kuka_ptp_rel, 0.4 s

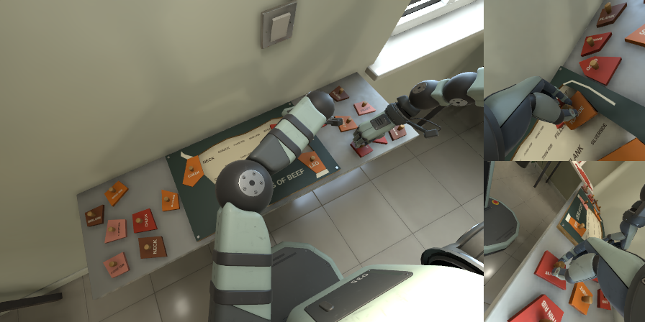R joints 151 52 -13 109 2 -40 -119, 384 -341 23, 0 0 -100, 17 98 0, 3, tips 12 28 105, 13 51 105, 6 37 60, -9 34 54. L joints 99 -21 76 54 64 11 -26, 524 -179 38, -9 -2 -100, -97 24 8, 4, tips 12 -24 105, 14 -45 104, 6 -37 60, -8 -34 54. Torso joints 727. Base. Camera 231 108 649, 40 -13 -91, -44 -90 -6

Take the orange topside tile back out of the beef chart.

R: PTP_REL {A1 0.00, A2 0.05, A3 -0.06, A4 -0.02, A5 -0.02, A6 -0.01, A7 -0.07}
R: GRIP(0.0)
L: PTP_REL {A1 -0.74, A2 0.93, A3 0.27, A4 -0.07, A5 -1.04, A6 -1.02, A7 -0.37}
L: GRIP(0.0)
